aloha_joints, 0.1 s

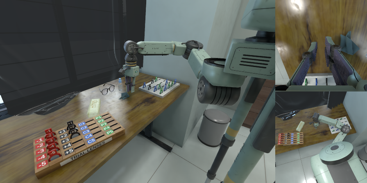R joints 66 104 -82 114 -74 91 -33, 662 -58 111, 0 0 -100, 99 -15 0, 18. Torso joints 580. Base. Camera 237 523 451, 49 -75 -44, -83 -55 2
[1.158, 1.813, -1.437, 1.983, -1.295, 1.590, -0.578, 0.15, 0.580, 0.000, 0.000, 0.000]

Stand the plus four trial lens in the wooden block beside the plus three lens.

[1.258, 1.792, -1.432, 1.950, -1.312, 1.612, -0.735, 0.15, 0.580, 0.000, 0.000, 0.000]
